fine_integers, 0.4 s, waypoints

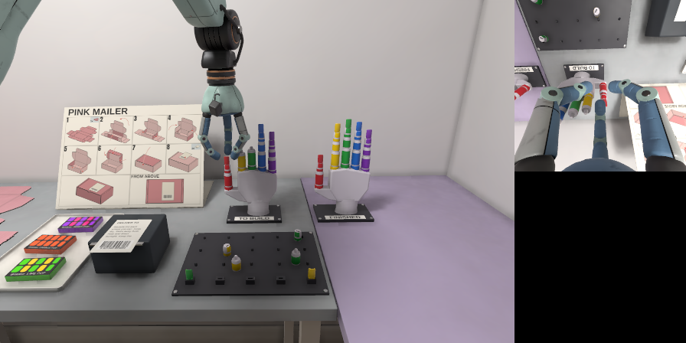R 519 129 193, 1 1 -100, 4 100 1, 28, tips 0 -22 146, 20 11 146, -19 11 146. Base. Camera -16 -276 400, 80 48 -36, 51 -86 -3
51855,12868,19299,627,31321,89,2833,0,-2174,14618,1952,1131,14613,-1927,1101,14640,0,0,0

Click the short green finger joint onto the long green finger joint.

47301,-643,11386,6539,30629,-57,2843,0,-2202,14607,1958,1145,14608,-1953,1064,14662,-18,-2,0
